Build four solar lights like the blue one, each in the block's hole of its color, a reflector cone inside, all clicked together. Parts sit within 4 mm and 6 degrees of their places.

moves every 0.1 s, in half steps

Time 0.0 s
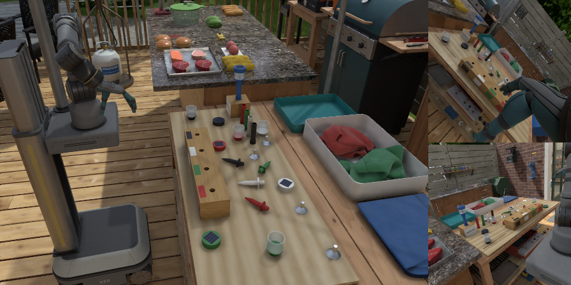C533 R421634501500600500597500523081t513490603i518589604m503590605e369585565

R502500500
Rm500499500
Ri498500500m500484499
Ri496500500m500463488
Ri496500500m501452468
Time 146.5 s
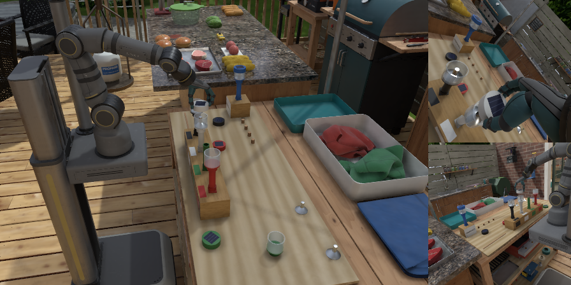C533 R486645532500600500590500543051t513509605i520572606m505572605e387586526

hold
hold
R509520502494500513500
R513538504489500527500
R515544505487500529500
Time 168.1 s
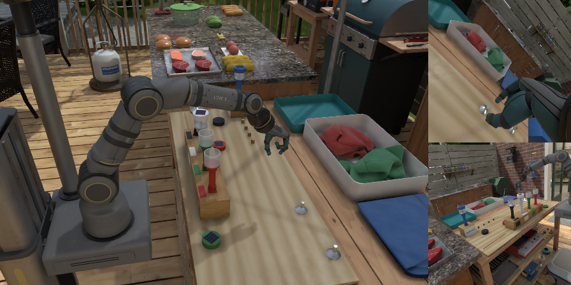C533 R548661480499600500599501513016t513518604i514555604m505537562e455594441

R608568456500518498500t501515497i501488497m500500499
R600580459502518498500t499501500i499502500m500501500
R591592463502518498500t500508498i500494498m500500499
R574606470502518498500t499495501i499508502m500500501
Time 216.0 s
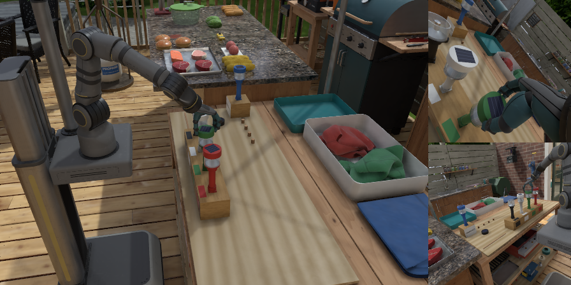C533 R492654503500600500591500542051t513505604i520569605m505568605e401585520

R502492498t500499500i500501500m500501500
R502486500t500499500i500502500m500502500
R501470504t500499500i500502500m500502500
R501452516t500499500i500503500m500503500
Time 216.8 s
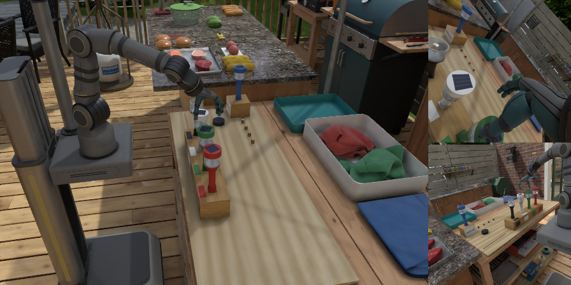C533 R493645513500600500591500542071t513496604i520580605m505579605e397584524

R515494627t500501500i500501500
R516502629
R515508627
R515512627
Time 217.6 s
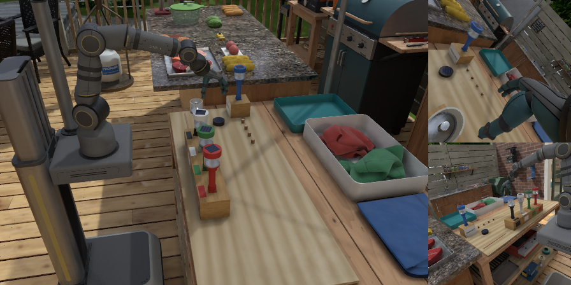C533 R499648562500600500591500542074t513496604i520582605m505582605e402585528

R515534623
R514540621
R514548617
R513554616
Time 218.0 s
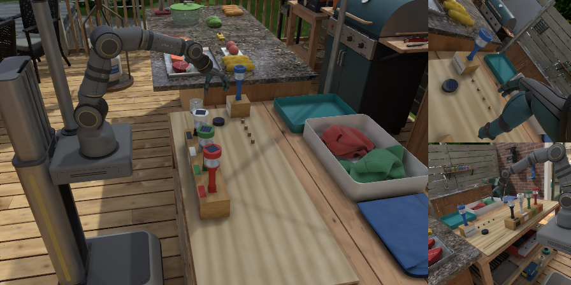C533 R501653581500600500591500542074t513496604i520582605m505582605e413589532

R513562612
R511570606
R512580597
R511588590
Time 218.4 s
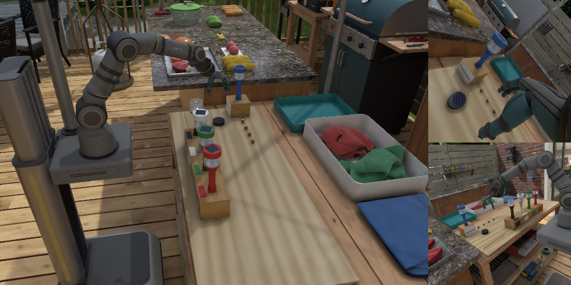C533 R503665601500600500591500542074t513496604i520582605m505582605e423596542

R508598578
R508606566
R507614550
R504616534
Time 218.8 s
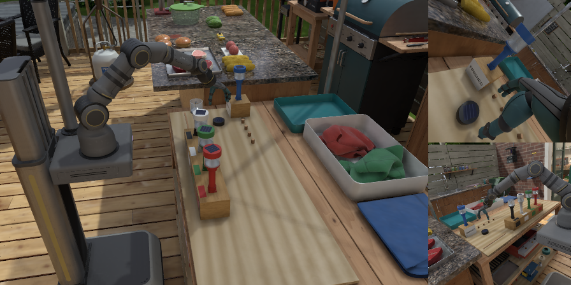C533 R505685616500600500591500542074t513496604i520582605m505582605e430606554

R503604518
R501584506
R502550500
hold
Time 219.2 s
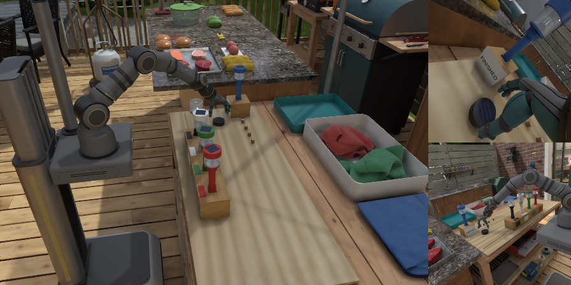C533 R505702619500600500591500542074t513496604i520582605m505582605e433614560

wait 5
R500498498
hold
hold
R498524498t500506500i500494500m500495500
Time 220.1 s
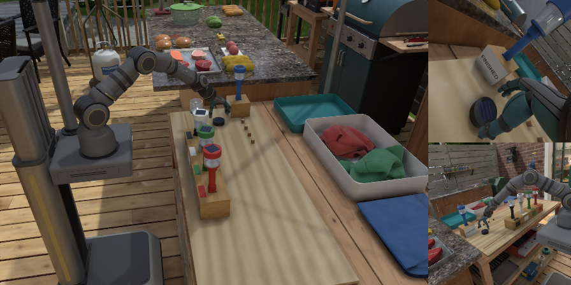C533 R505702619500600500591500542073t513496604i520582605m505582605e433614560

R498548498
R498554498t500506500i500494500m500495500
R500538498t500506500i500494500m500495500
Rt500506500i500494500m500495500
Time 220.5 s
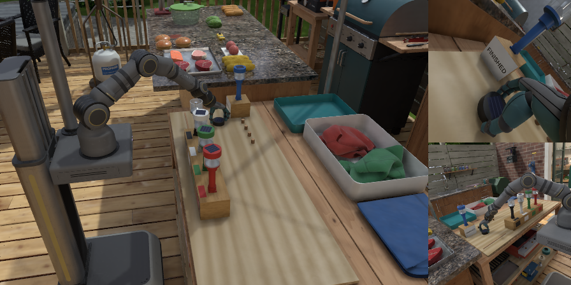C533 R505710619500600500591500542059t513504604i520574605m505575605e433618563

R500506498t500506500i500494500m500495500
Rt500502500i500499500m500495500
Rt500500501m500495500
Rt500509500i499496500m500497500
Rt501525497i499488499m500491498
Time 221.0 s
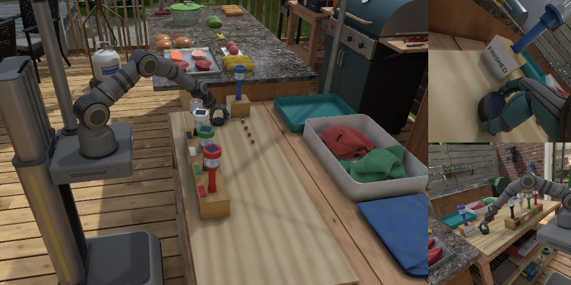C533 R505711619500600500591500542055t513504605i520572605m505571605e433618563

Rt503538491i499482498m500485496
Rt503540489i499480497m500482495
Ri498478497m500481495
R500496500t503539489
R500476498
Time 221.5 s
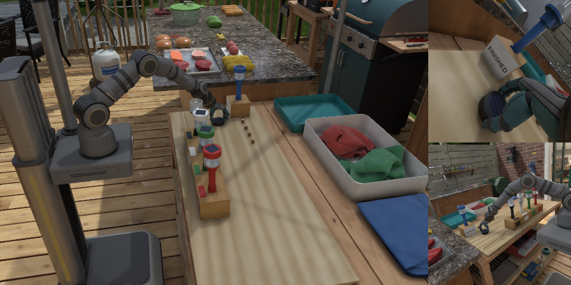C533 R505711619500600500591500542051t513508605i521571605m506571605e433618563

R500448498
R499416492
R495392485
R491382473e479434443
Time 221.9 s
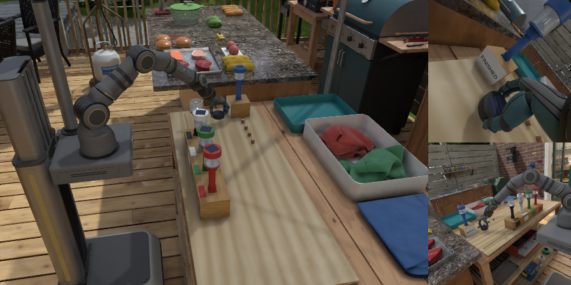C533 R504698618500600500591500542051t512508605i520571605m506571605e431611559

R485378464
R481382453
R478386445
R474394436
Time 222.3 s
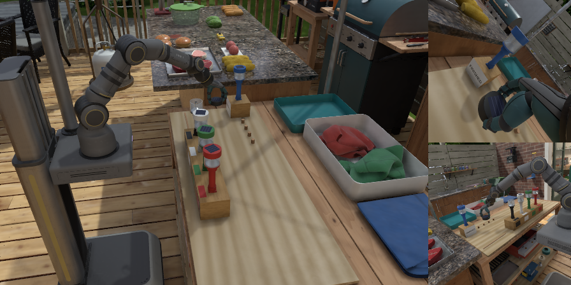C533 R501677610500600500591499542051t512508605i520571605m506571605e425599548

R470400428
R467408419
R464412413
R462420407
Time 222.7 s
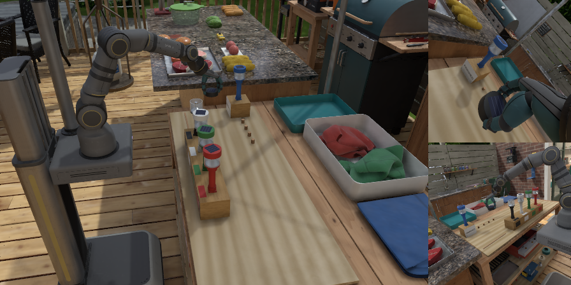C533 R495660597501600501591499542051t512508605i520571605m506571605e414589537

R460426404
R459432398
R458438396
R458448392
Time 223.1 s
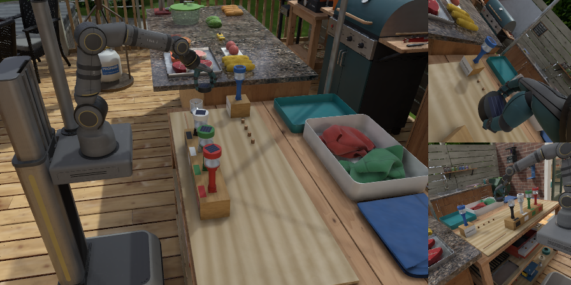C533 R488648579501600500591499542051t512508605i520571605m506571605e397584531

R458460394t505539488
R466484413
R477504439
R490512467
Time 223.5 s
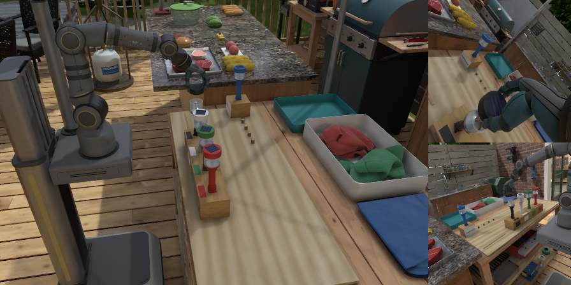C533 R482643565501600500591499542051t514508605i520572605m506571605e384584529

R497508484
hold
hold
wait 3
R502500500
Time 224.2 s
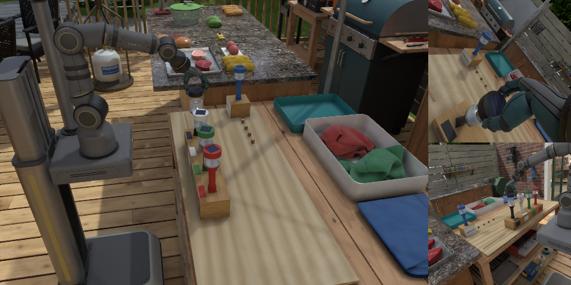C533 R481645562500600500591500542051t514508605i520572605m505571605e384584529

R504500499t502539489
hold
hold
hold
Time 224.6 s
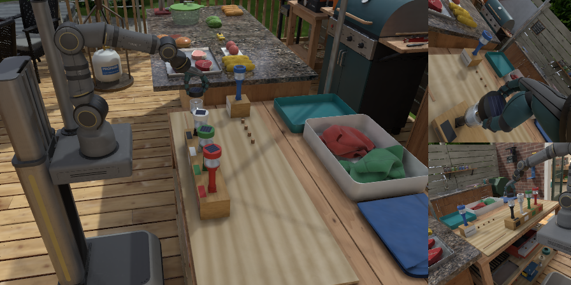C533 R481645562500600500591500542051t513508605i520572605m506571605e384584529

R511520502494500513500
R517540505488500525500
R520544507485500529500
R513532504488500523500
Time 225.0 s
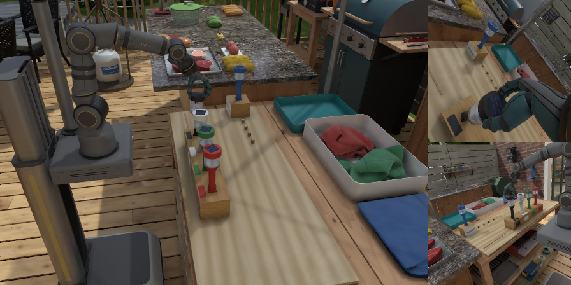C533 R483650563489599495590513542051t513508605i520572605m506571605e392584529

R500516500494500513500
R491506496
R488502492
R488500492500498498500
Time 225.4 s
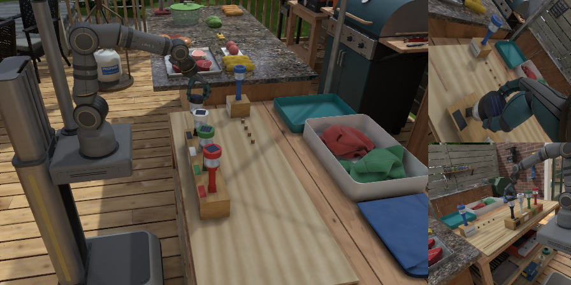C533 R482652562483598492589519542051t513508605i520572605m506571605e395584529

R491502494504498489500
R493504495510500480500
R498506498513500473500
R502508500513500473500
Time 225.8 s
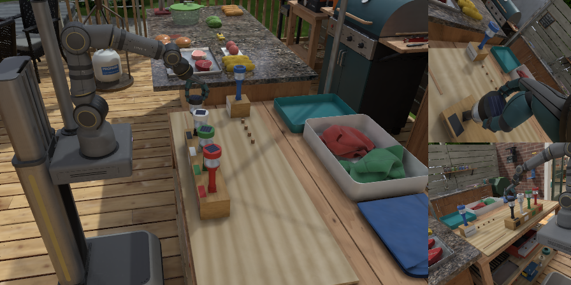C533 R481653562495600498590505543051t513508605i520572605m506571605e389584529

R504512499
R504518499
R502524500
R502530500
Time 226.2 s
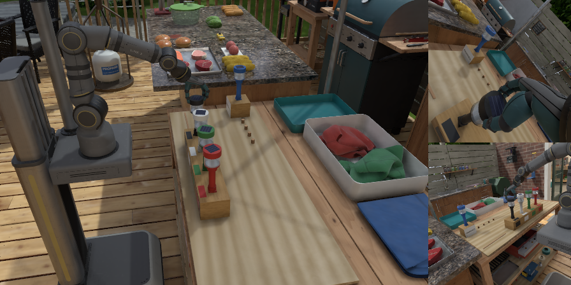C533 R481654562501600501590498543051t513508605i520571605m505571605e387584529

hold
hold
R500526500
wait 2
R500510500
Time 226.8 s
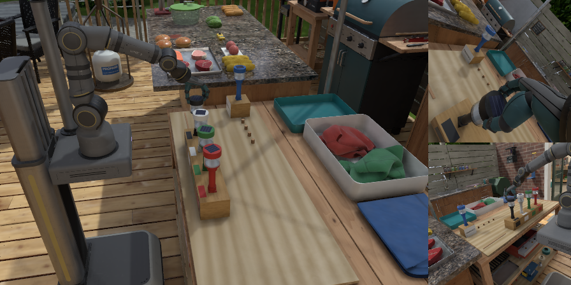C533 R481655562502600501590498543051t513508604i520571605m505571605e387584529

R500496500
R500488500
R500486500500500500500
R500486500
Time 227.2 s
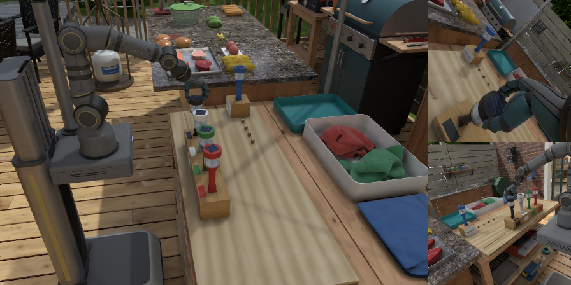C533 R481653562501600500590499543051t513508605i520571605m505571605e386584529

hold
hold
hold
R502506498
R502514498
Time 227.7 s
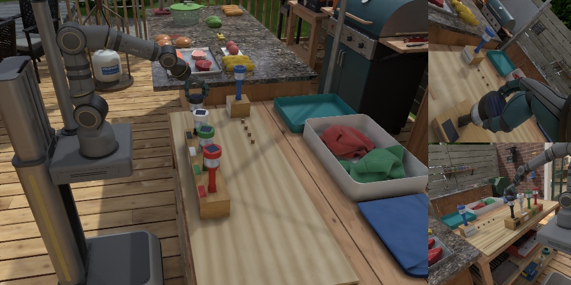C533 R481652562501600500590499543051t513508605i520571605m505571605e386584529

hold
hold
R502502500
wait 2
R502500500t502531493i499484498m500486497
R502496500t500511500i500494500m500495500
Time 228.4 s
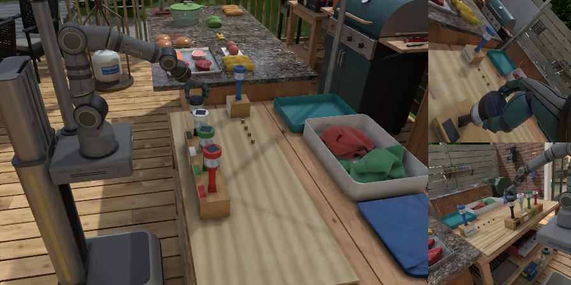C533 R481654562501600500590499543051t513508605i520571605m506571605e386584529

R502494498t500499500i500501500m500501500
R502486498t500499500m500501500
R500468498t500499500i499502500m500502500
R500446498t500499500i500502500m500502500
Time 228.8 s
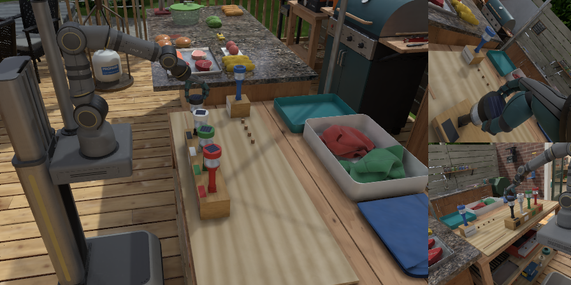C533 R481652562501600500590499543056t513505605i520573605m506573605e385584529

R493424497t500495499i500506500m500505500
R485414495t500490499i500511500m500511500
R468420494t500487499i500513499m500515500
R456434492t500487499
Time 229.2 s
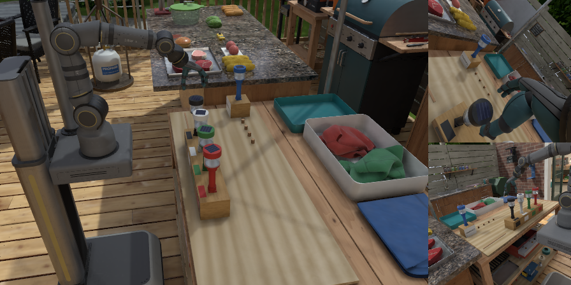C533 R478638561501600500590499543074t512497604i520583605m506583605e380584529

R464460492t500492499i500506499
hold
hold
R502500500t500501500
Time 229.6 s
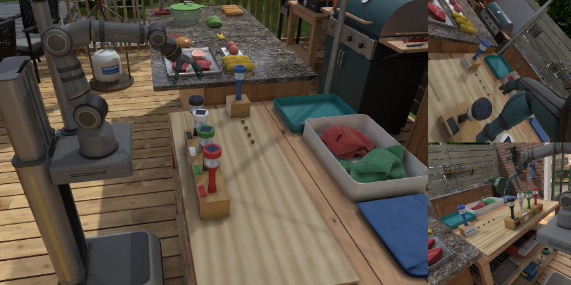C533 R474633561501600500590499543081t512489603i521590604m506589605e375585528

hold
hold
hold
hold
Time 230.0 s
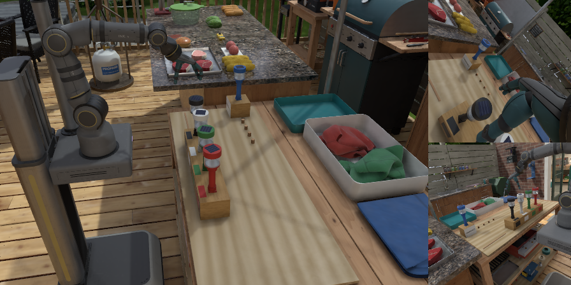C533 R474633561501600500590499543081t512490603i520589604m506589605e375585528

hold
hold
hold
hold
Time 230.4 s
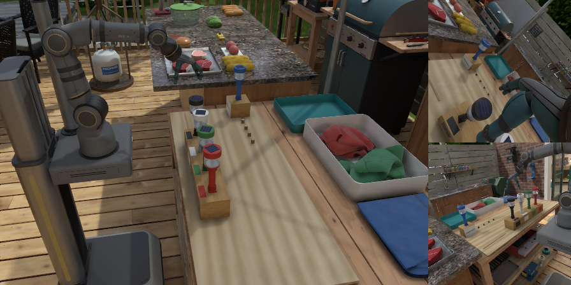C533 R474633561501600500590499543081t512490603i520589604m506589605e375585528

hold
hold
hold
hold
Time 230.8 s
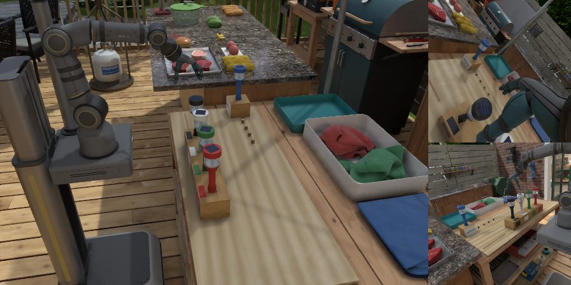C533 R474633561501600500590499543081t512490603i520589604m506589605e375585528

done
